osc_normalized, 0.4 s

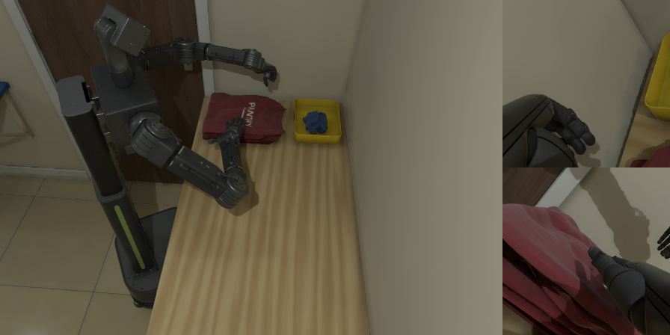R 441 31 49, 19 29 -94, 52 78 34, 25, tips 47 87 62, 22 121 81, 3 129 85, -14 122 82, -33 105 70. L 685 173 173, 8 4 -100, -90 -42 -8, 30, tips 12 -18 104, 18 -60 105, 3 -60 105, -10 -61 102, -23 -62 91. Base. Camera 0 -1111 1265, 27 59 -76, 91 -41 1

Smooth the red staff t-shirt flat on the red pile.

[-0.199, 0.084, -0.043, -0.001, -0.001, 0.006, 0.38, 0.000, 0.000, 0.000, 0.000, 0.000, 0.000, 0.000, 0.000, 0.000, 0.000, 0.000, 0.000, 0.000, 0.000, 0.000, 0.000, 0.000, 0.000, 0.000, 0.000, 0.000, 0.28, 0.000, 0.000, 0.000, 0.000, 0.000, 0.000, 0.000, 0.000, 0.000, 0.000, 0.000, 0.000, 0.000, 0.000, 0.000, 0.000, 0.000, 0.000]
